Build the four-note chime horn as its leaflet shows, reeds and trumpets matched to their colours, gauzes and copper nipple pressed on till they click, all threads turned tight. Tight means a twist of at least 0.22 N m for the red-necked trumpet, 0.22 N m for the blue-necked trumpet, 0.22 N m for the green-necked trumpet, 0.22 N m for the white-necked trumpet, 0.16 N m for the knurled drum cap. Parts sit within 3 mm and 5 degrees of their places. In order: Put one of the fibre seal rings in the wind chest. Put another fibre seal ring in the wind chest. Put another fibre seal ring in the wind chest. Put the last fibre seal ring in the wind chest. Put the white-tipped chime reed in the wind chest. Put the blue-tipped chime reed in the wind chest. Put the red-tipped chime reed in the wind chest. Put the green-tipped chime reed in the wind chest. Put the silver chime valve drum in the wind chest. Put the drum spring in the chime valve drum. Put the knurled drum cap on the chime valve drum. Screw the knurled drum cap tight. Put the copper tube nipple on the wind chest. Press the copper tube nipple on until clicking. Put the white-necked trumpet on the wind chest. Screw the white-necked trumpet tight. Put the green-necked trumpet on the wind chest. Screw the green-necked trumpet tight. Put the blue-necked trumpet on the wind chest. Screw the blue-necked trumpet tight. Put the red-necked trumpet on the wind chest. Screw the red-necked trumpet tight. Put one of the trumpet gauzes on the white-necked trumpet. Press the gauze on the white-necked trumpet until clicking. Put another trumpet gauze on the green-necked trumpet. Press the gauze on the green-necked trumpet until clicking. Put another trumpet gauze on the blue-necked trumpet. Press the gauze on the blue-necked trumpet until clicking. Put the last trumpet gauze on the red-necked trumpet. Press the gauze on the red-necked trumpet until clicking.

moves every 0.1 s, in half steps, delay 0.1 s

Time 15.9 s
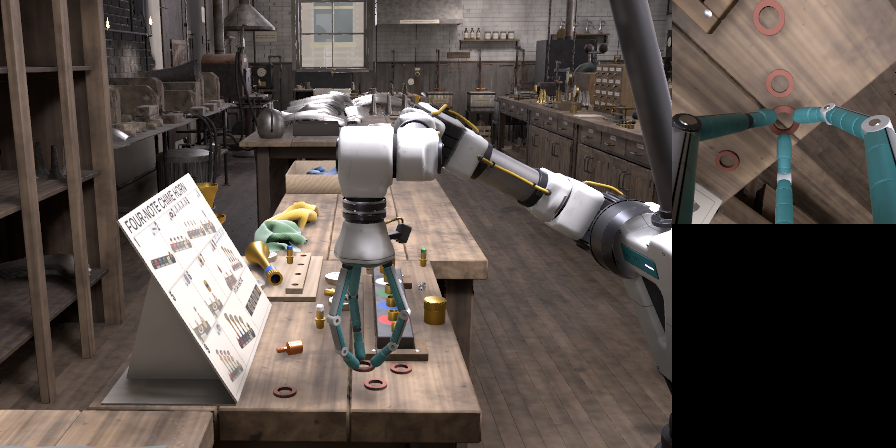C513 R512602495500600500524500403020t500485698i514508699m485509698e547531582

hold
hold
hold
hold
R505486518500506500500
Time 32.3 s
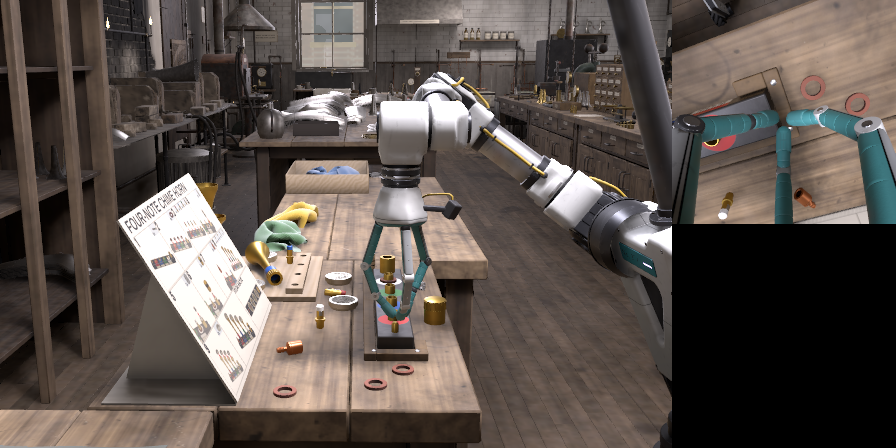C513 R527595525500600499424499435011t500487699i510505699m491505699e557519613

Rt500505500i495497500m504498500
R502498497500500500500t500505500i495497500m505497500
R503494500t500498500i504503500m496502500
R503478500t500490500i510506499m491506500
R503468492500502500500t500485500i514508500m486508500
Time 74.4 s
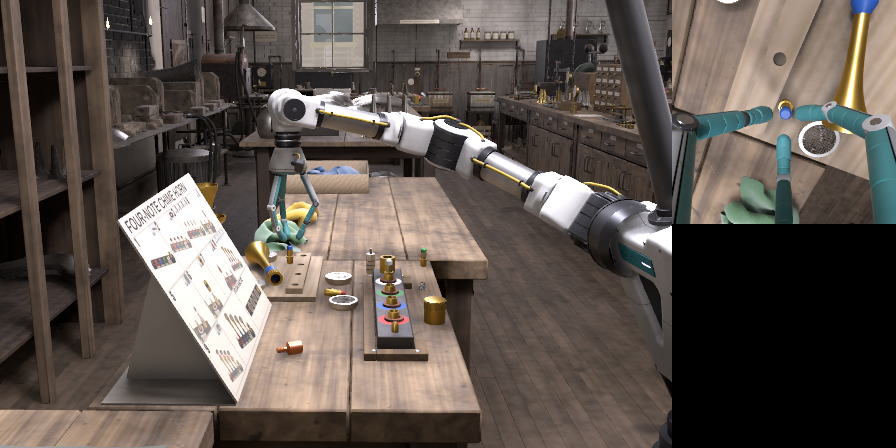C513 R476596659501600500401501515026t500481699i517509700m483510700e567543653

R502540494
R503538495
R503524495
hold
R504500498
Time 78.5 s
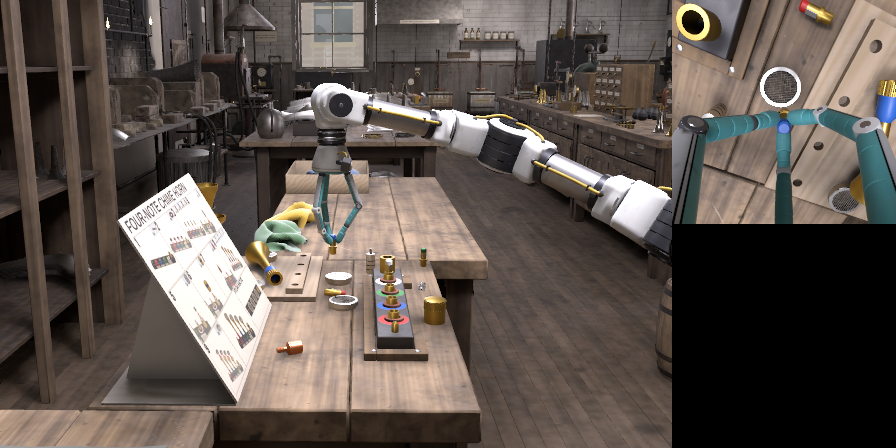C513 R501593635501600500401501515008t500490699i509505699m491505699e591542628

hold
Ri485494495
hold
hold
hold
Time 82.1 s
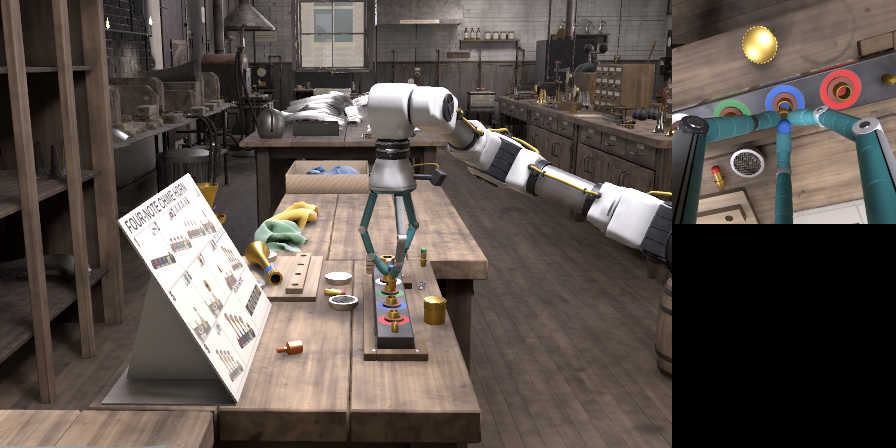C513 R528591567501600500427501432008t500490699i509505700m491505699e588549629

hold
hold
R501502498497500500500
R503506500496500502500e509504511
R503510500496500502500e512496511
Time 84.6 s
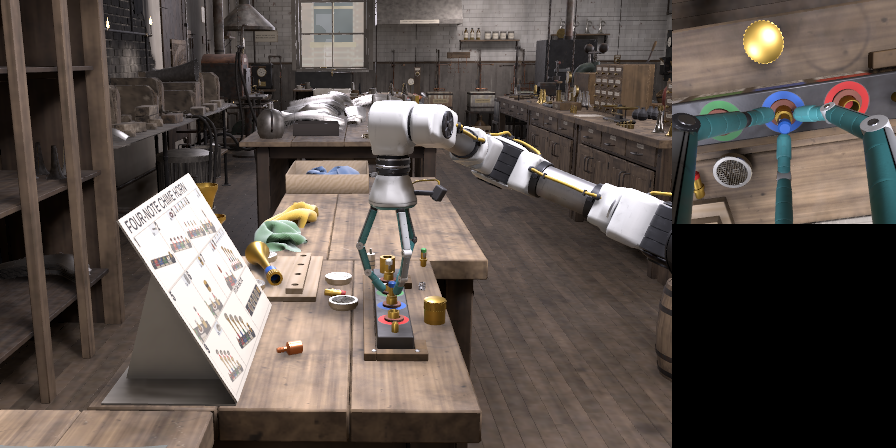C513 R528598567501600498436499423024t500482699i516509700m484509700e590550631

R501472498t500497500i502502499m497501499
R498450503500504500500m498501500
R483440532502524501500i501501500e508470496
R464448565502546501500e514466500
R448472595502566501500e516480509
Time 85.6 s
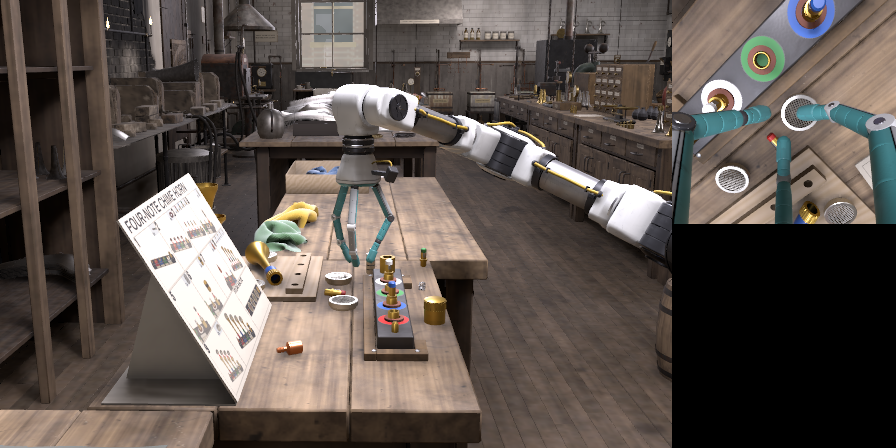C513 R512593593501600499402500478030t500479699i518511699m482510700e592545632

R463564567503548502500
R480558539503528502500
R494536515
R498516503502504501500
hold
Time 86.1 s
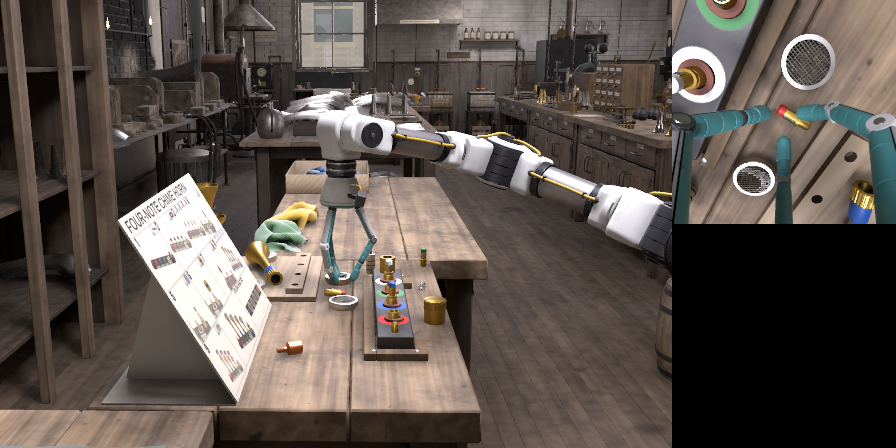C513 R505605605500600500400500506030t500479699i518511699m482510700e592551634

hold
hold
R502512497500498500500
R502528497
R504538498500498500500
R504536498
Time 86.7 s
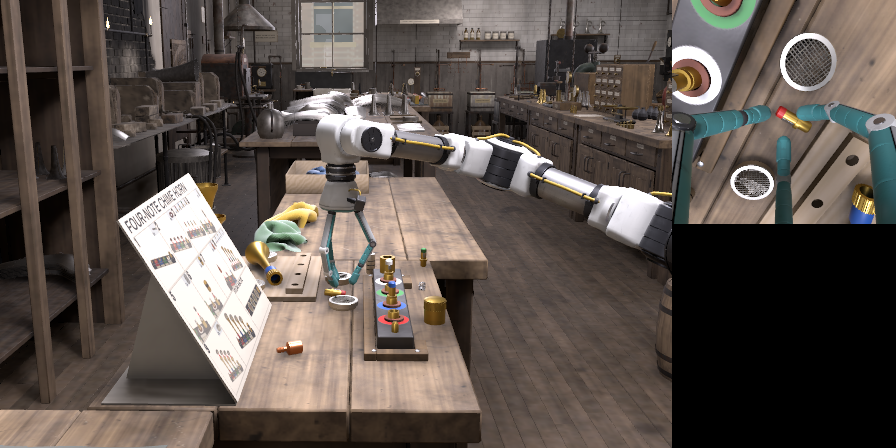C513 R505608605500600500400500506030t500479699i518511699m482510700e592552634

R504522498
hold
R501500498
hold
hold
Rt500504500i496498500m505497500
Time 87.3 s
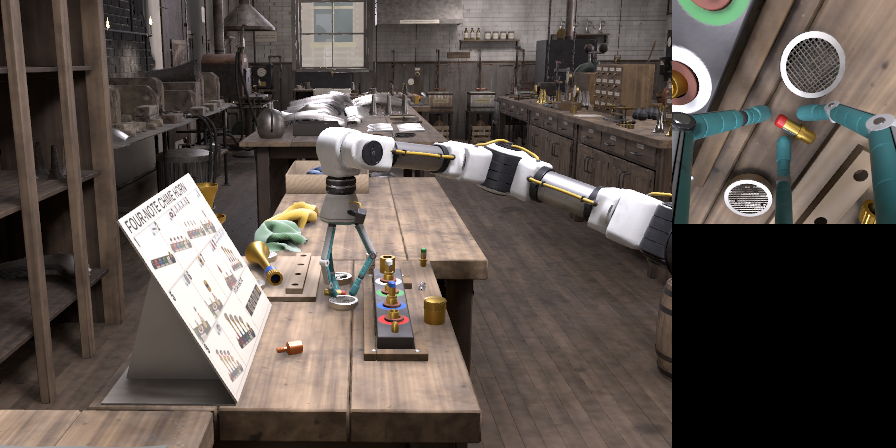C513 R505613605500600500400500505030t500479699i518511699m482510700e592554635

hold
Rt500504500i496498500m505497500
Rt500504500i496498500m505497500
Rt500504500i496498500m505497500
Rt500504500i496498500m505497499
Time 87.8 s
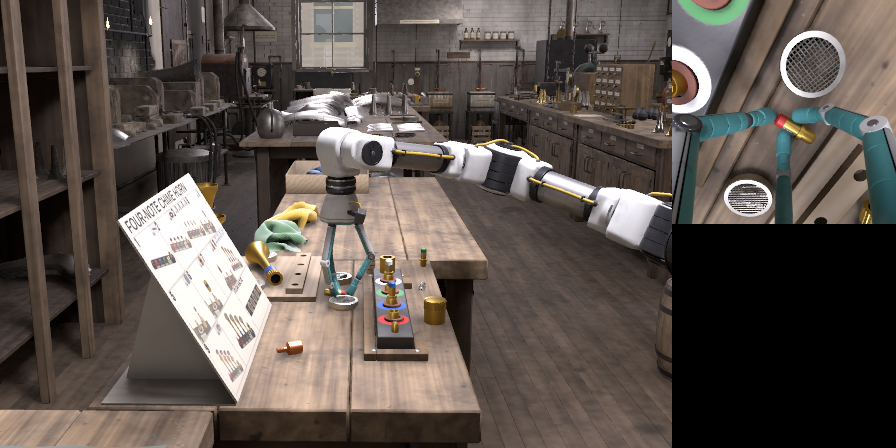C513 R505613605500600500400500505017t500485699i513508699m488506700e592554635

Rt500500501i501500500m501500499
Rt500503499i495497498m506497498
Rt500508497i489494496m511494496
Rt500511496i486492495m515492494
Ri486492495
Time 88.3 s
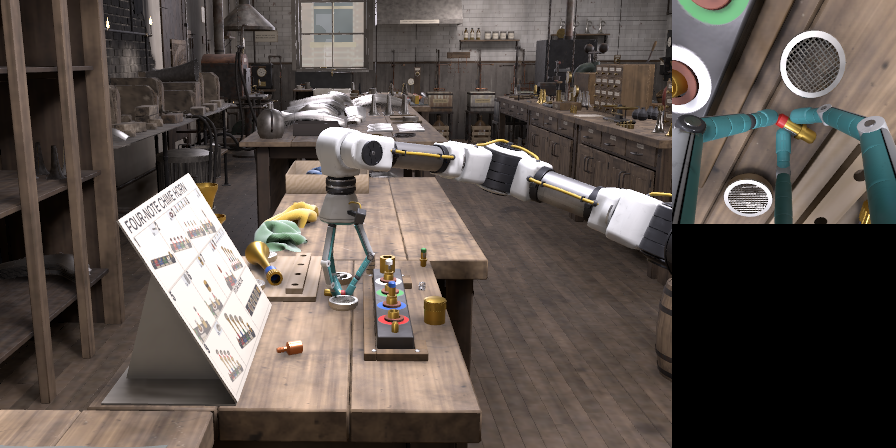C513 R505613605500600500400500505011t500488699i512506699m490504699e592554635

Rt500507498i486494495m515493494
hold
Rm515494494
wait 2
R504482498
R504466498
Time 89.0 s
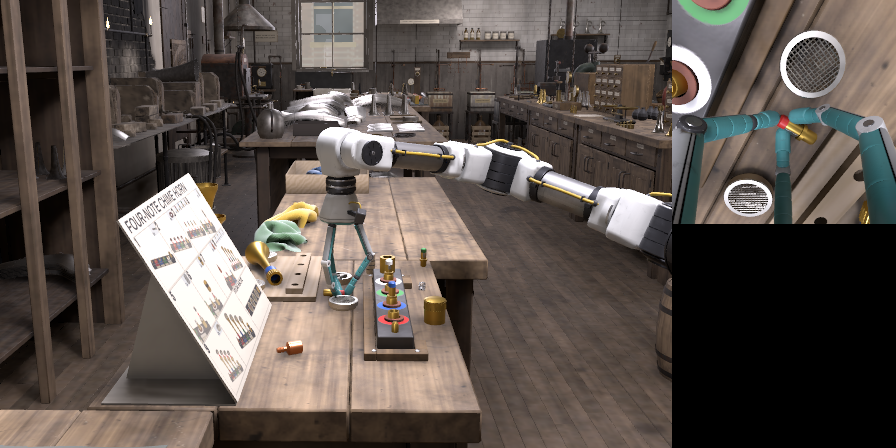C513 R505613605500600500400500505010t500489698i511506699m491504699e592554635

R502454497
R502456497
R501470498t500506498i485495495m516494494
hold
R503494500
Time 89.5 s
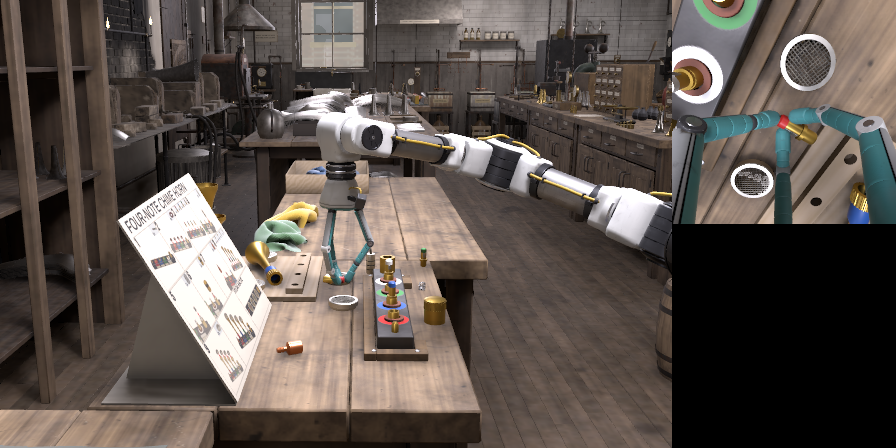C513 R505605605500600500400500505010t500489698i511506699m491504699e592552634

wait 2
R504494498
R504488498e496498495
R504478498e497498493
R504468498t500505498i485496494m516495494e497494490
R504458498500500503500e496488488
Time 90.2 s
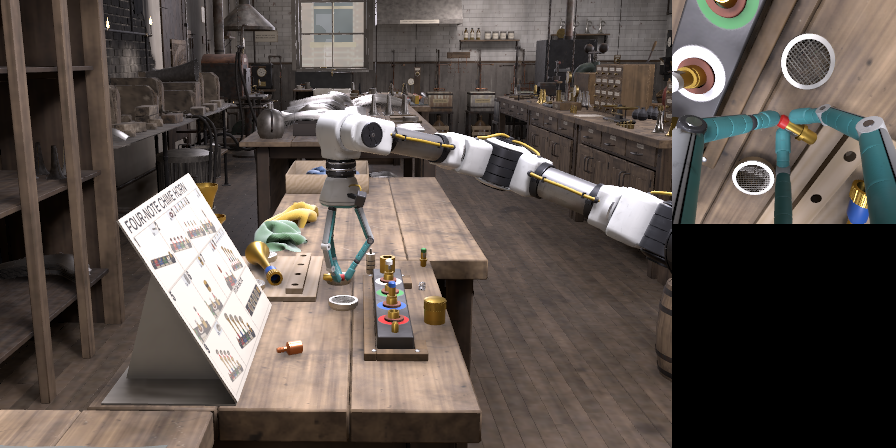C513 R505604605500600500400500505010t500489698i511506699m491504699e592551633

R504454498e499480484
R504446498e499470480
R505438496e498458474
R502434497e498454472
R502428497e498452472
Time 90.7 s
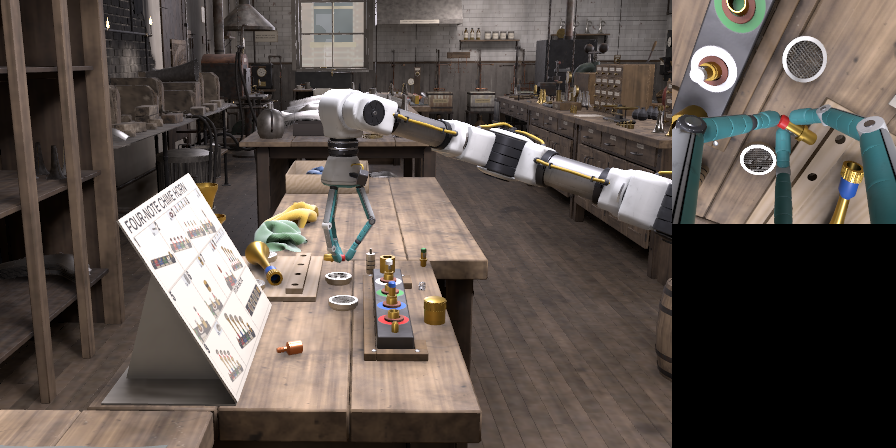C513 R506593605499600500400499505010t500489698i511506699m491504699e592545631

R504430498e498456474
R504442498t500504499i484495494m517496493e497460476
R501448498e499462477
R501456498e499466480
R502456497i485496495e501468481
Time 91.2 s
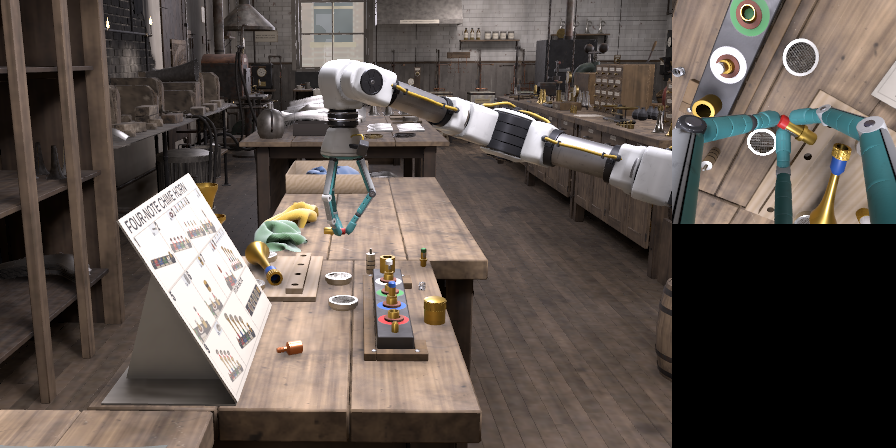C513 R506580605499600500400499505010t500489698i511506699m491504699e593535626

R502458497e499466480
R504454498e498462479
R504456498e499462480
R501456498t500503499e499462477
R501450498e498458474
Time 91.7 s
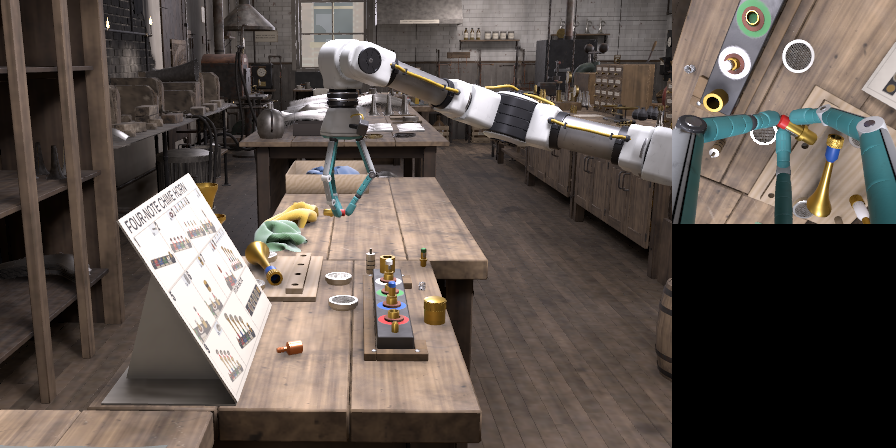C513 R506570605499600500400499505010t500489698i511506699m491505699e593526622

R502444497e498454474
R505442496e498450474
R504444498e497450473
R502444497m518496493e497450473
R502446497i484496494e496450475
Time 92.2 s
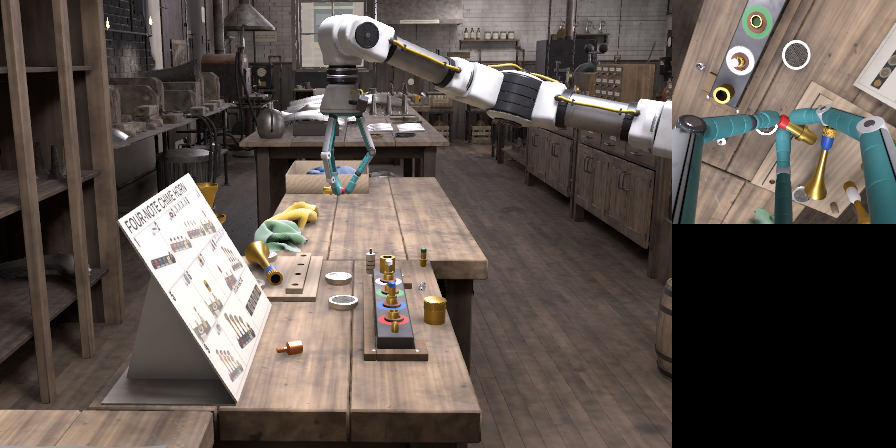C513 R506559605499600500400499505010t500489698i511506699m491505699e593516618

R502444497e496450475
R501444498e496450478
R504444498
Re499460484
R504482498
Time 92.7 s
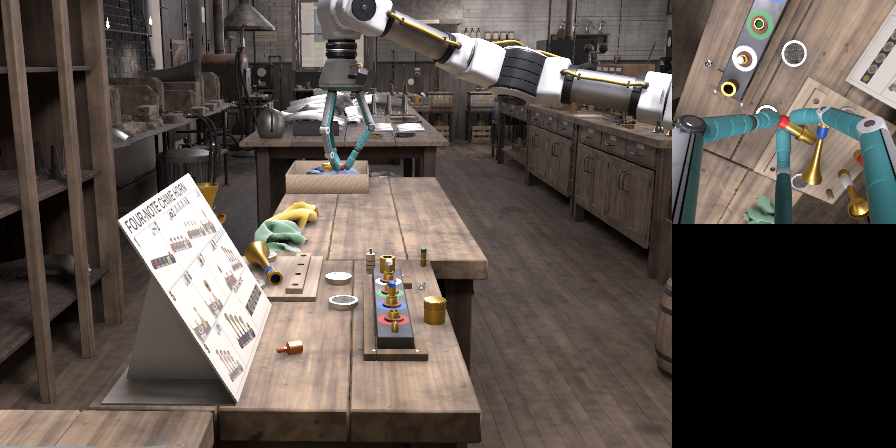C513 R505547605499600500400499505010t500489698i511506699m491505699e593505614

Re497484493
R504494498500500500500
R504494498e496496492
R504490498e494494491
R504476498
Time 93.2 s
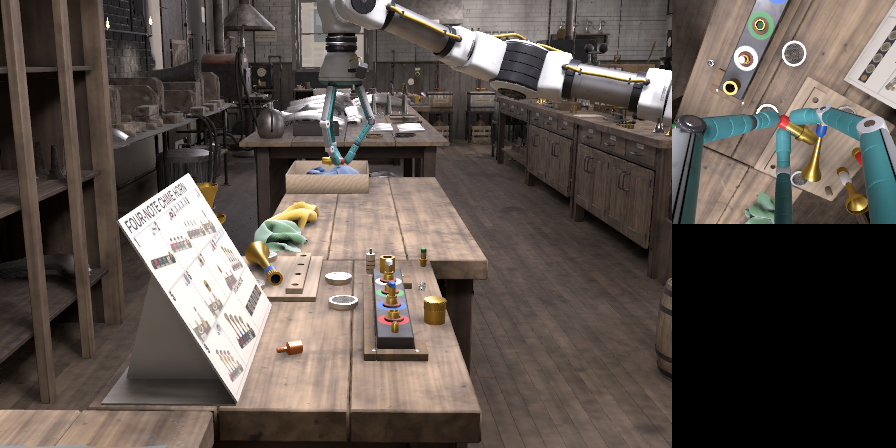C513 R505546605499600500400499505010t500489698i511506699m491505699e594502613

hold
hold
R502494497e496494492
R502480497e497472490
R505468496e498462489
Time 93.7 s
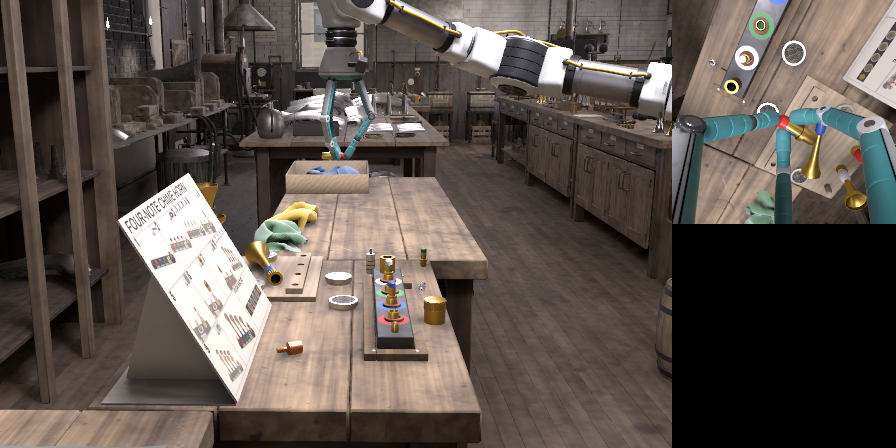C513 R505543605499600500400499505010t500489698i511506699m491505699e593501612

R505472496500500500500e493476485
R504464498e491476481
R502458497e494468481
R504460498e494466484
R507466497e495470487
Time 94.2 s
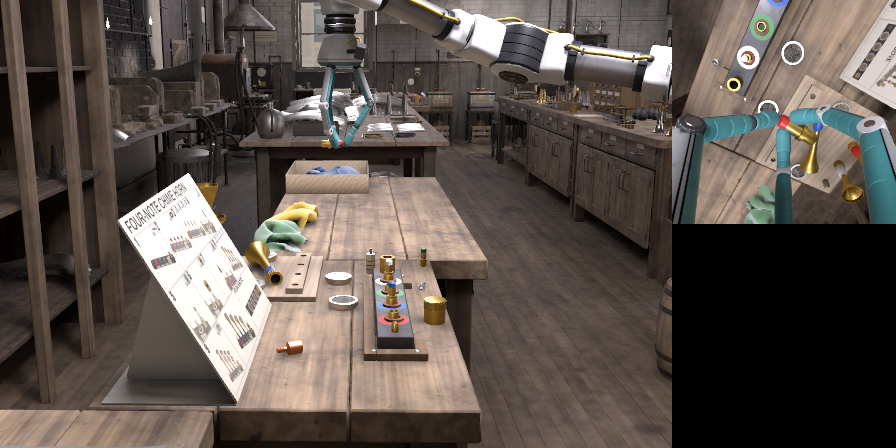C513 R505536605500600500400500505010t500489698i511506699m491505699e593494610

R504472498e495474487
R502478497e495480489
R505470496e497468490
R505474496e495480489
R504476498e494482488
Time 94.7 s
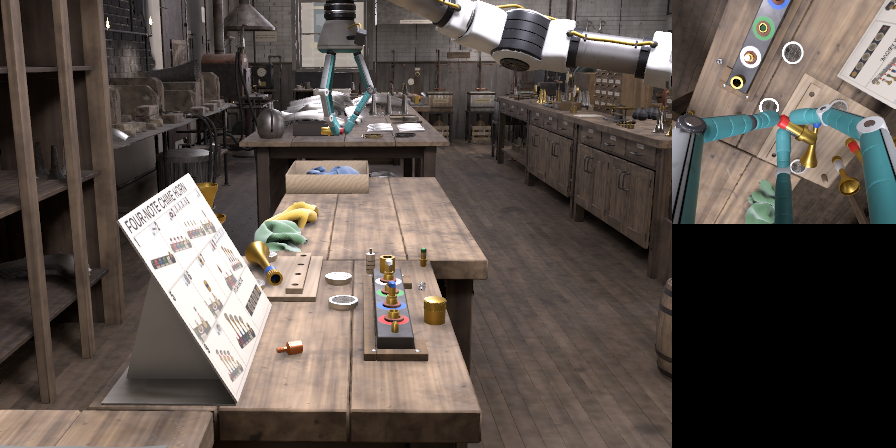C513 R505530605500600500400500505010t500489698i511506699m491505699e593488609

R504476498e490484486
R504462498e491470484
R505468496e494474488
R507468497e492474487
R505472496e492476487
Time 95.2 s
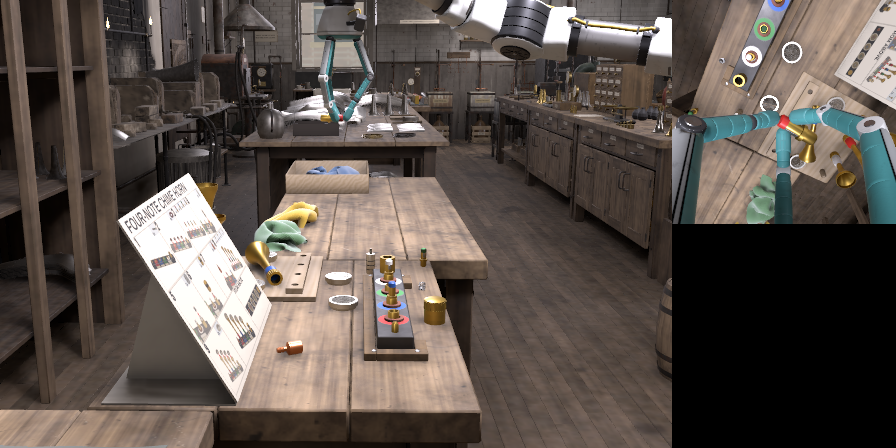C513 R505524605500600500400500505010t500489698i511506699m491505699e593483608

R505474496e496472492
R505482496e492484490
R505478496e492484487
R505482496500500500500e492490487
R505476496e492482487
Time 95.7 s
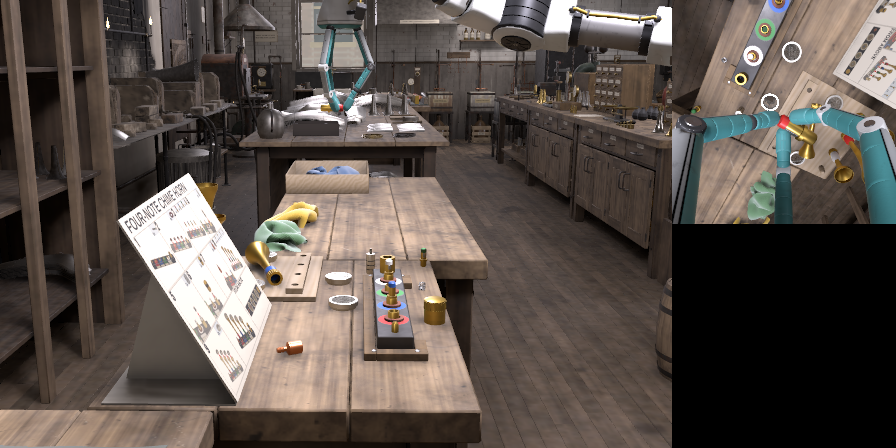C513 R505520605500600500400500505010t500489698i511506699m491505699e592479607

R505474496e492480487
R504476498e494482488
R506484499e492490490
hold
hold
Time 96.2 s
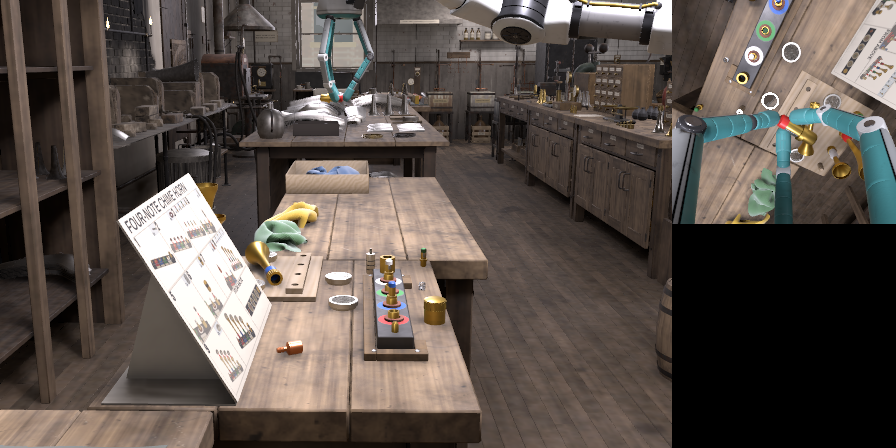C513 R505515605500600500400500505010t500489698i511506699m491505699e592476606

R505496496
hold
hold
hold
B504500500
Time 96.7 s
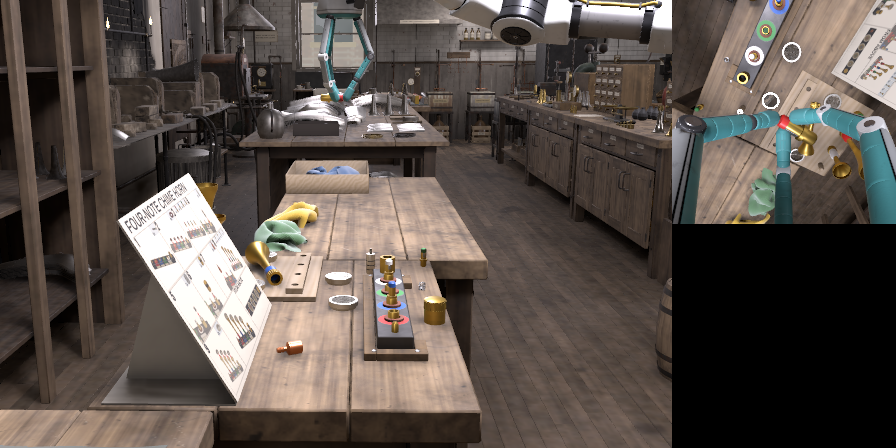C513 R505515605500600500400500505010t500489698i511506699m491505699e591477606

B515501500
B531501500
B543501500
B548500500
B543500500
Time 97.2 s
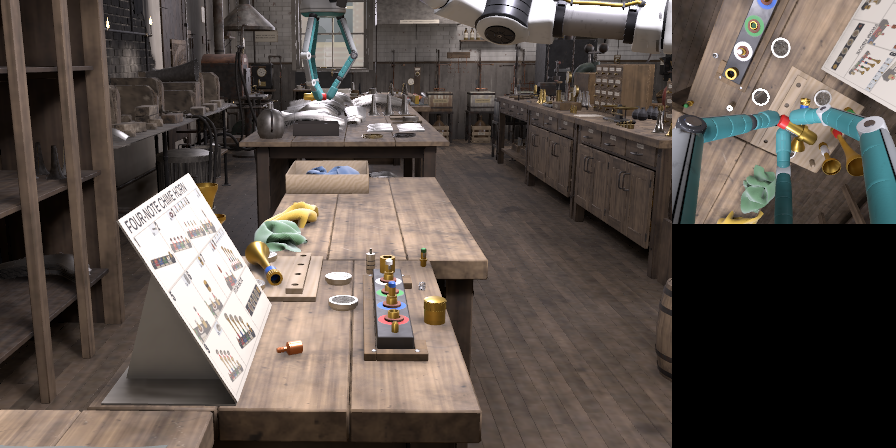C513 R494515604499600500400499505010t500489698i511506699m491505699e580477604

R510494500500500500500 B530500500
R514492500
hold
hold
hold
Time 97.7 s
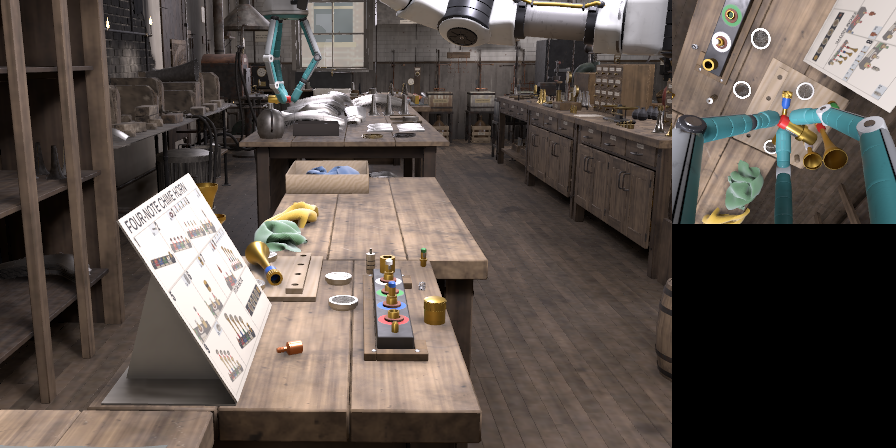C513 R481515603500600500400500505010t500489698i511506699m491505699e567477604

hold
hold
hold
hold
hold
